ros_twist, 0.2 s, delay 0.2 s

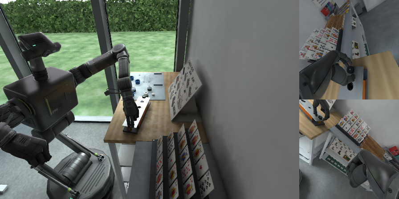R 344 -308 166, -1 0 -100, 94 33 0, 0, tips 21 44 80, 17 48 125, 6 43 74, -10 40 66, -22 39 59. L 501 68 68, 0 0 -100, -61 79 0, 33, tips 15 -22 124, 24 -71 125, 6 -71 125, -10 -41 61, -21 -39 56. Base. Camera 837 -506 654, -29 78 -55, 94 33 -3

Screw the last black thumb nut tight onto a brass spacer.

right_twist: {linear: {x: 0.002, y: 0.003, z: 0.000}, angular: {x: 0.00, y: 0.00, z: 0.00}}
right_gripper: {position: 0.000}
right_thumb: {thumb_x: 0.000, thumb_y: 0.000, thumb_z: 0.000}
right_index: {index_x: 0.000, index_y: 0.000, index_z: 0.000}
right_middle: {middle_x: 0.000, middle_y: 0.000, middle_z: 0.000}
right_ring: {ring_x: 0.000, ring_y: 0.000, ring_z: 0.000}
right_little: {little_x: 0.000, little_y: 0.000, little_z: 0.000}
left_twist: {linear: {x: 0.002, y: 0.004, z: 0.001}, angular: {x: 0.01, y: 0.02, z: 1.61}}
left_gripper: {position: 0.034}
left_thumb: {thumb_x: 0.000, thumb_y: 0.000, thumb_z: 0.000}
left_index: {index_x: 0.000, index_y: 0.000, index_z: 0.000}
left_middle: {middle_x: 0.000, middle_y: 0.000, middle_z: 0.000}
left_ring: {ring_x: 0.000, ring_y: -0.002, ring_z: 0.006}
left_little: {little_x: 0.000, little_y: 0.000, little_z: 0.000}
cmd_vel: {linear: {x: 0.000, y: 0.000}, angular: {z: 0.00}}
